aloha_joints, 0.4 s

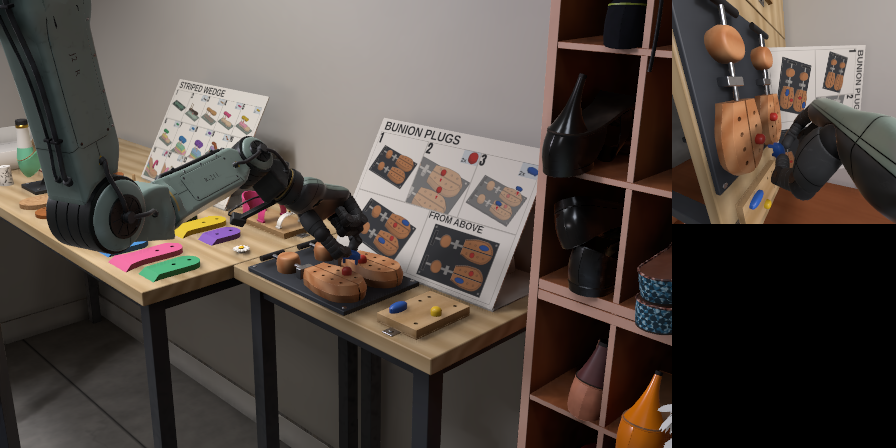R joints -11 4 90 -40 -54 -6, 631 -35 89, 16 -67 -73, 97 23 0, 4, tips 22 38 129, 25 69 131, 8 54 76, -14 52 68. Torso joints 773. Camera -414 -841 597, 73 60 -32, 63 -78 -1
[-0.188, 0.064, 1.577, -0.690, -0.950, -0.104, 0.04, 0.022, 0.038, 0.129, 0.025, 0.069, 0.131, 0.008, 0.054, 0.076, -0.014, 0.052, 0.068, 0.773]

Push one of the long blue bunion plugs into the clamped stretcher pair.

[-0.372, 0.195, 1.392, -0.918, -1.301, 0.348, 0.00, 0.023, 0.044, 0.126, 0.026, 0.063, 0.128, 0.008, 0.054, 0.077, -0.014, 0.051, 0.068, 0.773]
